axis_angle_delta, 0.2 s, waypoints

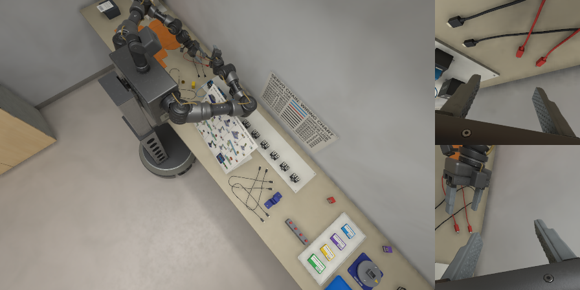R 539 44 1076, 45 79 -43, 50 18 85, 72. L 555 181 884, 38 -55 -74, 82 57 0, 72. Base. Camera -168 -750 2284, 25 21 -94, 77 -63 6

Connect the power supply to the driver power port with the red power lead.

right position: 0.0 0.0 0.0
left position: 1.6 0.0 -2.0; rotation: 0.11 -0.87 0.49 0.1
base: 0.0 0.0 0.0
